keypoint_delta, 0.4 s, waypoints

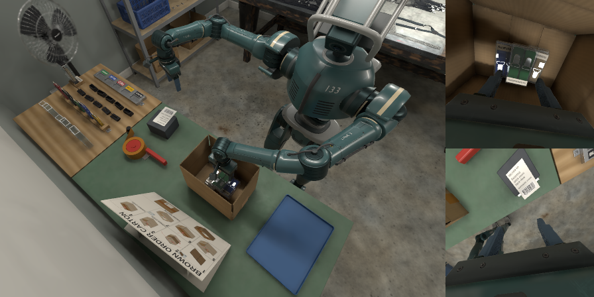R -243 693 780, 0 100 0, -58 0 82, 71. L -24 867 408, -1 100 0, -79 0 61, 69. Base. Camera 1830, -3 85 52, 100 3 0

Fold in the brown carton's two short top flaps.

R500500500 L500342501498501502505499496 B500500500
